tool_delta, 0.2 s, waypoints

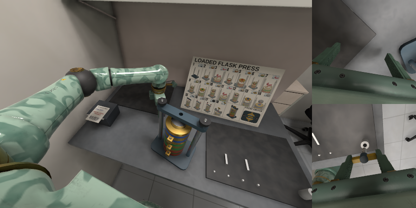R 528 409 58, 0 100 1, 96 0 -27, 55. L 10 474 440, -2 100 1, 18 1 -98, 110. Base. Camera 537, 0 72 70, 100 0 0

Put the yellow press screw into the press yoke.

R493488453500499485490 L500500500 B500500500
